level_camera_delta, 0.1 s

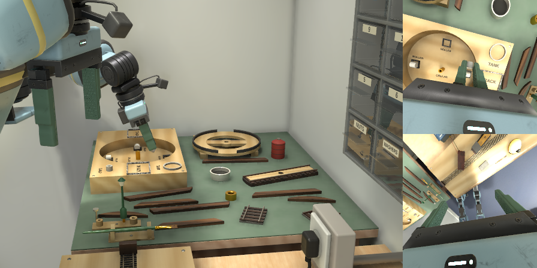R -173 198 658, 0 100 0, -25 0 -97, 110. L -130 432 1241, 33 94 5, 14 0 -99, 15. Base. Camera 1316, 0 31 95, 100 0 0

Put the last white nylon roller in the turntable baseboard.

R500499500500500500500 L510501530502500481496 B500500500
